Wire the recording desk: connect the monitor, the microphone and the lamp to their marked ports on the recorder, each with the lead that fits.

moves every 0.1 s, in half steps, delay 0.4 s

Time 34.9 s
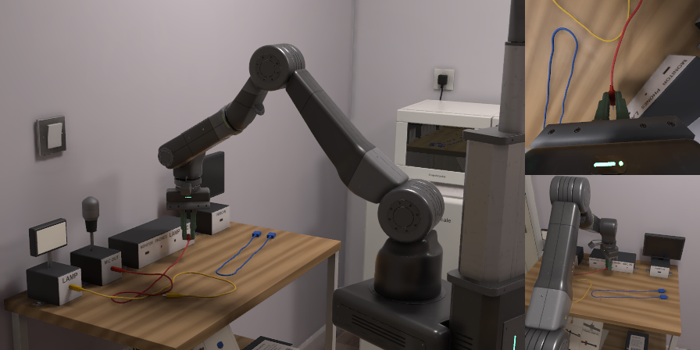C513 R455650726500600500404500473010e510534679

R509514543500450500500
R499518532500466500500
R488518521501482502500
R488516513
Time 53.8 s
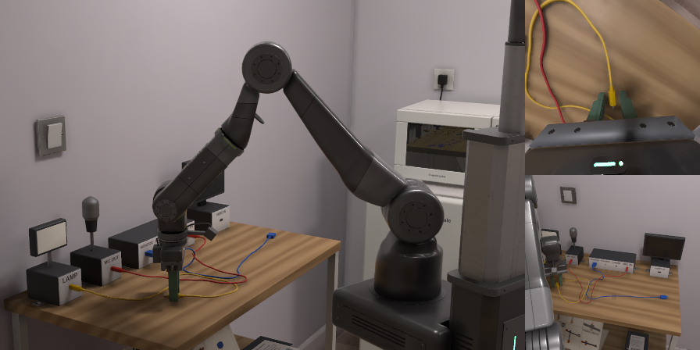C513 R451664657501600500504500400027e503531640

hold
R503496501
R503490501
R502478506
R503468514501504502500
R504458535501508502500
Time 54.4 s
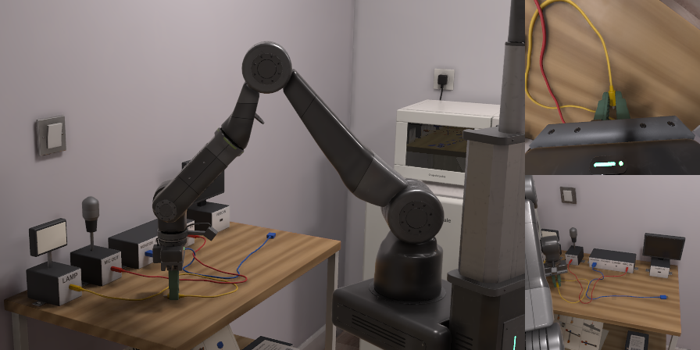C513 R451664657501600500504500400011e503531640

R506454557500512500500
R506456583500518500500
R506464600500522500500
R507476610500524500500
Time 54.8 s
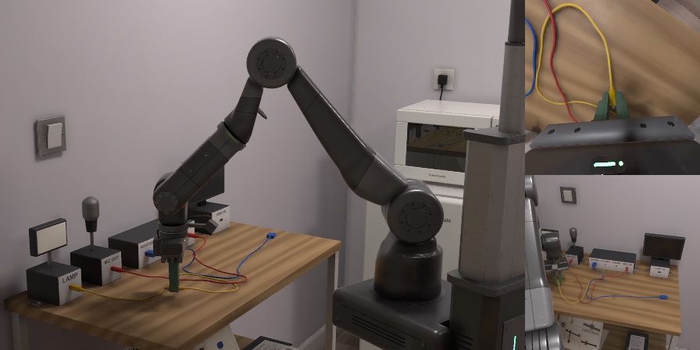C513 R451658661500600500501500400011e507527642

R507488614500526500500
R507498616500526500500
R507502616502526499500
R507506616502524499500
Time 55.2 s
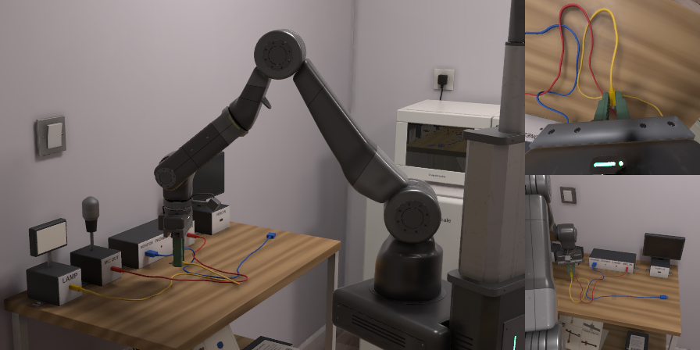C513 R452650682500600500485500401011e510525654

R507506614501524502500
R507506608501524502500
R502508595502520499500
R494514572502514499500
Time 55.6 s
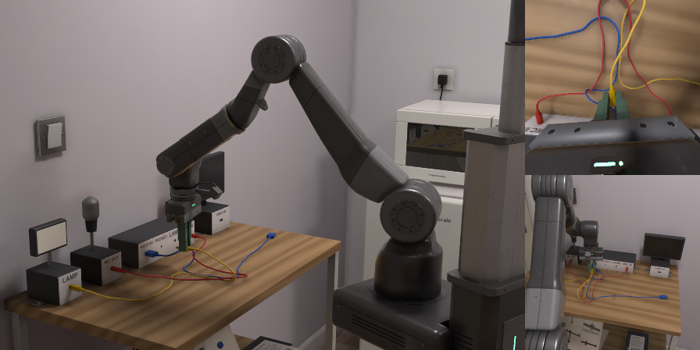C513 R453651707500600500466500406011e509530668

R488518549501510502500
R487518528
R486514514
R491508505502500499500
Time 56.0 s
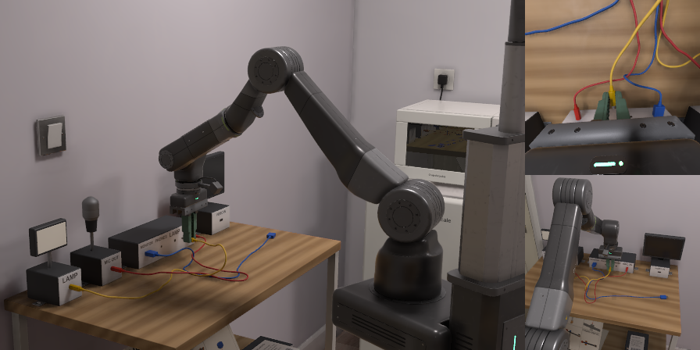C513 R453654728500600500453500412011e507538680

R496504501
R500500500
hold
hold
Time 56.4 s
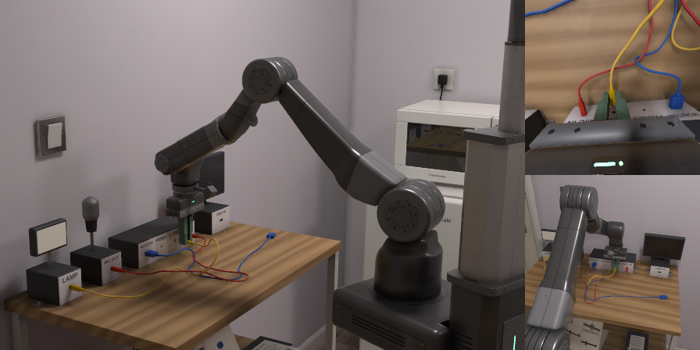C513 R450657733500600500451500413011e505542683

hold
hold
hold
hold
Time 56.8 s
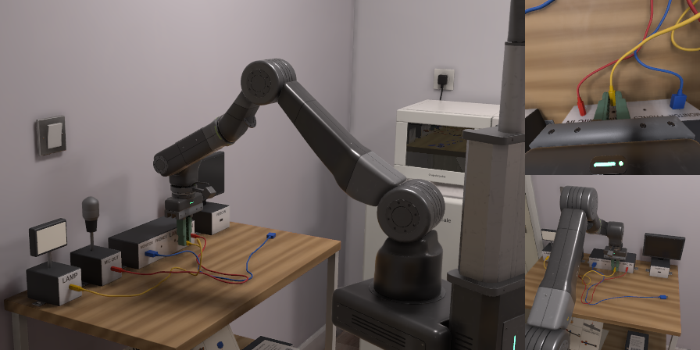C513 R449657733500600500451500413011e504543683

hold
hold
hold
R501498502
